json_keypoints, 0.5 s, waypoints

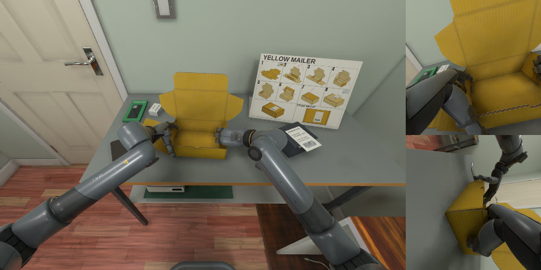R 583 -92 42, 69 8 -72, 7 98 17, 15, tips 17 32 122, 25 64 124, 6 62 124, -14 60 121. L 571 119 46, 10 -40 -91, -99 -11 -6, 96, tips 17 22 117, 30 -115 118, 6 -116 119, -19 -116 116. Base. Head 0 47. Camera 129 0 555, 68 0 -73, 0 -100 0
{"right": {"points": [500.2, -100.8, 128.7, 581.9, -108.8, 39.4, 584.1, -74.7, 45.2], "thumb": [16.7, 32.1, 122.2], "index": [25.1, 64.2, 124.3], "middle": [5.6, 62.2, 123.7], "ring": [-13.7, 60.0, 120.5]}, "left": {"points": [559.2, 167.1, 155.2, 513.2, 113.1, 42.3, 628.4, 125.3, 49.2], "thumb": [17.1, 22.2, 116.8], "index": [30.1, -115.2, 118.1], "middle": [5.6, -116.2, 119.4], "ring": [-18.9, -116.3, 116.0]}, "base": [0.0, 0.0, 0.000], "head": [0.000, 0.820]}

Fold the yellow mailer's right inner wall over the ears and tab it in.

{"right": {"points": [500.1, -100.9, 106.5, 582.5, -101.4, 18.7, 583.9, -81.7, 22.1], "thumb": [21.4, 39.7, 120.3], "index": [25.0, 59.1, 122.5], "middle": [5.6, 57.7, 121.2], "ring": [-13.7, 59.0, 120.5]}, "left": {"points": [560.0, 167.4, 154.3, 513.3, 112.8, 42.1, 628.5, 124.8, 48.2], "thumb": [17.3, 21.5, 116.6], "index": [29.9, -118.5, 116.4], "middle": [5.6, -108.2, 121.5], "ring": [-18.9, -115.8, 116.0]}}
